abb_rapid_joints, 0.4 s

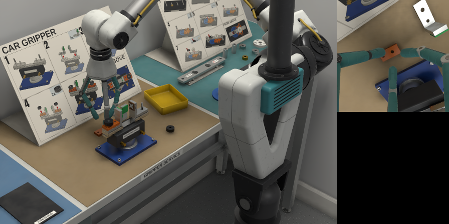R joints 131 4 -124 107 121 -55 -128, 511 85 50, 0 0 -100, -87 -50 0, 30, tips 0 -21 199, 18 11 199, -19 11 200. Torso joints 286. Camera -554 968 976, 56 -62 -55, -73 -69 2
MoveAbsJ [130.8,3.7,-123.7,106.9,121.4,-55.2,-127.6], vmax, fine, tool0;
g_MoveTo 30.1;
Set_thumb [0.0,-21.3,199.3];
Set_index [17.6,11.4,199.0];
Set_middle [-19.2,11.0,199.6];
Set_torso [285.7];

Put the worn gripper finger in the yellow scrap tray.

MoveAbsJ [138.7,6.5,-117.9,105.7,130.5,-63.7,-124.9], vmax, fine, tool0;
g_MoveTo 29.7;
Set_thumb [0.0,-21.0,199.2];
Set_index [17.8,11.1,199.1];
Set_middle [-18.8,10.5,199.2];
